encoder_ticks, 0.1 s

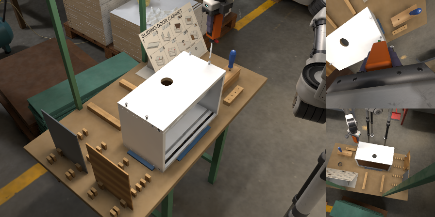R joints 73 117 -76 97 -62 99 45, 689 -139 453, 1 0 -100, -25 -97 0, 42. Torso joints 671. Base. Camera 176 815 1114, 43 -54 -72, -78 -63 1
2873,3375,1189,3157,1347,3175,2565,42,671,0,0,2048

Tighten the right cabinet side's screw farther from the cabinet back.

2870,3367,1193,3158,1340,3181,2575,32,670,0,0,2048
